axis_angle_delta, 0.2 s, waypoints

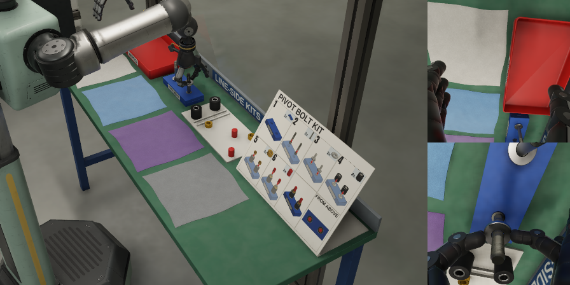R 620 -120 73, 1 0 -100, 99 16 1, 28, tips 0 -25 129, 23 91 139, 0 21 130, -23 82 143. L 597 302 221, -1 0 -100, 98 -20 -1, 126, tips 0 76 145, 23 -74 147, 0 -74 147, -23 -74 147. Base. Camera -494 -1448 1224, 52 56 -64, 73 -68 0

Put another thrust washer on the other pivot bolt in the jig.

right position: 0.0 0.1 -0.6; gripper: 1.3; thumb: 0.0 0.4 -0.1; index: 0.0 0.0 0.0; middle: 0.0 -0.6 -0.3; ring: 0.0 0.0 0.0
left position: 0.0 0.0 0.0; rotation: 1.00 0.04 -0.02 0.1
